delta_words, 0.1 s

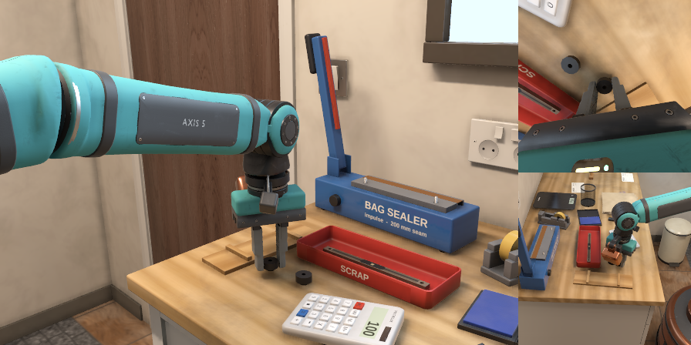R 4 391 781, 0 100 0, -97 0 -23, 26. Base. Camera 417, -1 29 96, 100 4 0

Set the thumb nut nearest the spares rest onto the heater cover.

R right 1 up 51 close 26 B500500500
